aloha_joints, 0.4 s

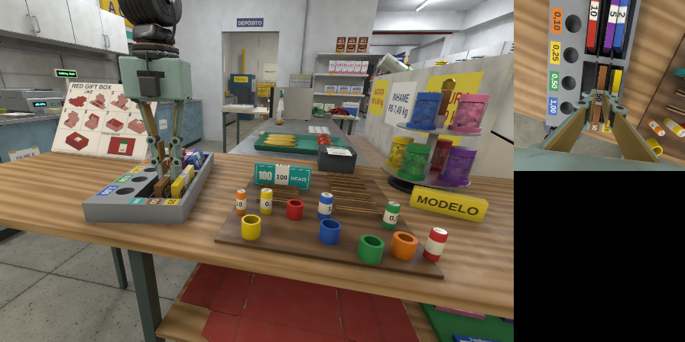R joints 15 33 119 0 29 152, 660 -175 81, 0 0 -100, 21 -98 0, 15. Torso joints 149. Camera 189 -479 275, 92 17 -34, 20 -98 4
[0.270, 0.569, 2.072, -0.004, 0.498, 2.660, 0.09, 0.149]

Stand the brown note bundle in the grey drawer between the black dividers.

[0.283, 0.521, 2.030, -0.003, 0.587, 2.595, 0.15, 0.149]
